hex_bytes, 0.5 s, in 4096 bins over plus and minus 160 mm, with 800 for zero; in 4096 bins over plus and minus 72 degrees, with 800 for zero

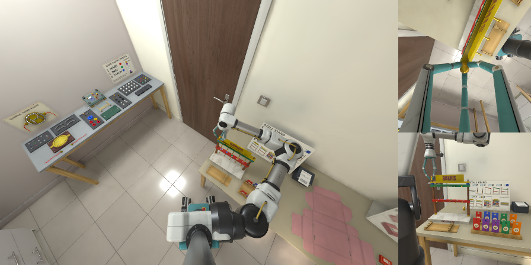R 157 875 501, -3 100 0, -67 -2 -74, 15, tips 0 -14 199, 11 7 199, -14 8 199. Base. Camera 1197, 0 85 53, 100 0 0

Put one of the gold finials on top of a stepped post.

80A7FF88C800800800FF37F37FD7F880080080080F8087FA800800800
